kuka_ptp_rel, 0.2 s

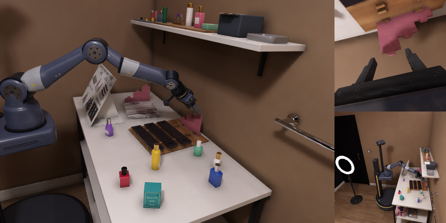R joints 29 67 37 27 39 139, 772 -321 163, 67 -5 -74, 6 100 -1, 69. Torso joints 499. Base. Camera 8 -1103 605, 56 73 -40, 81 -58 7

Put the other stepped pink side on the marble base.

PTP_REL {A1 -0.44, A2 2.86, A3 -3.63, A4 -0.78, A5 0.51, A6 1.15}
